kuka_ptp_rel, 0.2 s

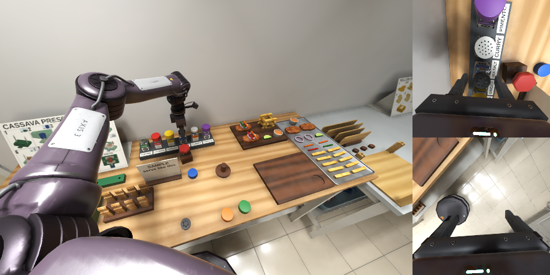R joints 6 130 -15 105 -72 37 103, 363 -506 268, 0 0 -100, 0 -100 0, 110. L joints 104 32 -127 54 -72 26 58, 619 351 108, 0 0 -100, -81 -59 0, 62. Torso joints 765. Base. Head 20 44. Camera 133 27 619, 67 25 -70, 34 -94 0

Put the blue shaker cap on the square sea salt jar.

R: PTP_REL {A1 0.19, A2 0.00, A3 -0.12, A4 0.10, A5 -0.02, A6 -0.02, A7 -0.01}
L: PTP_REL {A1 0.07, A2 0.14, A3 0.05, A4 0.23, A5 0.00, A6 -0.11, A7 0.07}
